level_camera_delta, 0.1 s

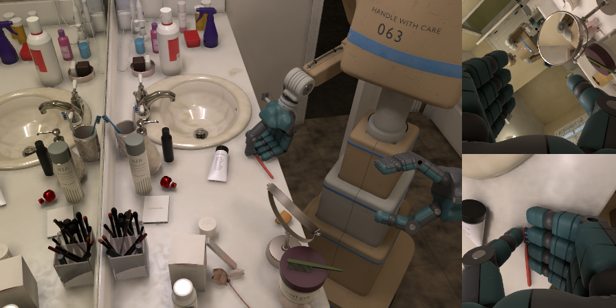R 109 1032 1085, -42 88 -20, 80 47 38, 6, tips 0 -38 184, 43 -6 169, 14 -6 169, -14 -6 169, -43 -6 169. L 360 753 659, -98 12 15, 0 79 -61, 90, tips 0 60 180, 43 -56 184, 14 -56 184, -14 -56 184, -43 -56 184. Camera 1039, 1 70 72, 100 -1 0

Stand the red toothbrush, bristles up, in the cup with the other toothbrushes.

R501506501500500498494t500507499i500500502m500500502r500500502l500500502 L500500500500500500501t500500500i500500500m500499500r500500500l500500500
